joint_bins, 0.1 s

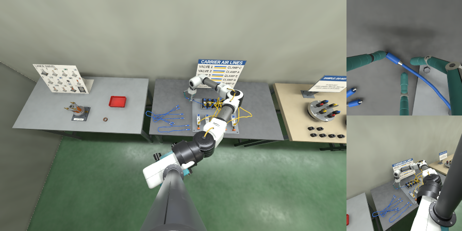R joints 67 69 -91 76 -92 64 -28, 498 -476 22, 3 2 -100, -82 -57 -4, 45, tips 0 -47 200, 17 10 199, -17 10 200. Torso joints 500. Base. Head -28 69. Camera 25 -38 1139, 32 -16 -93, -46 -89 0

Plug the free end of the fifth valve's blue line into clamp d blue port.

128 127 128 127 128 128 128 66 128 128 128 128 128 128 128 128 128 128 128 128 128 128 128
